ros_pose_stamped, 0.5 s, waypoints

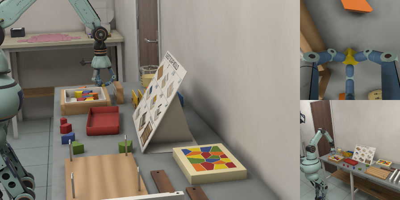R 471 3 38, 0 0 -100, 72 69 0, 21, tips 0 -19 132, 16 9 132, -16 9 133. Base. Camera 185 -2310 586, 21 94 -26, 97 -23 -3
pose: {position: {x: 0.4710, y: 0.0028, z: 0.0385}, orientation: {x: -0.394, y: -0.919, z: 0.001, w: 0.001}}
gripper: {position: 0.0212}
thumb: {thumb_x: 0.0000, thumb_y: -0.0185, thumb_z: 0.1320}
index: {index_x: 0.0165, index_y: 0.0086, index_z: 0.1323}
middle: {middle_x: -0.0164, middle_y: 0.0091, middle_z: 0.1327}
base: {forward: 0.0000, left: 0.0000, turn_left: 0.000}

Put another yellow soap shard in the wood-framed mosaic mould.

pose: {position: {x: 0.4689, y: -0.0082, z: 0.1021}, orientation: {x: -0.490, y: -0.872, z: 0.003, w: 0.005}}
gripper: {position: 0.0064}
thumb: {thumb_x: 0.0000, thumb_y: -0.0159, thumb_z: 0.1302}
index: {index_x: 0.0114, index_y: 0.0070, index_z: 0.1293}
middle: {middle_x: -0.0113, middle_y: 0.0065, middle_z: 0.1294}
base: {forward: 0.0000, left: -0.0001, turn_left: 0.000}
